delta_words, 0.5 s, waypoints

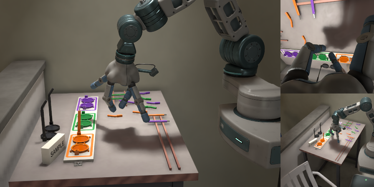R -74 401 1116, -16 97 16, -68 1 -73, 18, tips 0 -18 157, 124 0 138, 0 18 158, -124 0 138. Base. Camera 494, 0 31 95, 100 0 0

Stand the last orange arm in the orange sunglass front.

R right 79 down 25 away 94 tipnear 4 ccw 34 tipright 9 close 1t500500500i499500500m500499500r500500500 B500500500
